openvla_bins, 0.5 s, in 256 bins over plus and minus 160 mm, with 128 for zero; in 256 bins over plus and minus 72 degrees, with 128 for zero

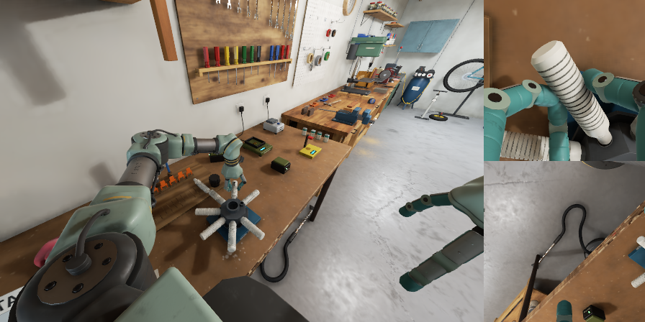R 301 142 238, 0 81 59, -79 -36 50, 142, tips 0 -82 147, 71 41 147, -71 41 147. L -44 131 776, 0 82 57, 100 -1 1, 17, tips 0 26 146, 5 -10 139, -5 -10 140. Base. Head 38 36. Camera 630, 0 -81 -59

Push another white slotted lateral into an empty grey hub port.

128 128 128 128 128 128 255 128 128 128 128 128 128 128 128 128 128 134 120 127 128 128 29 128 128 128 128 128 128 128 128 128 128 128 128 128 128
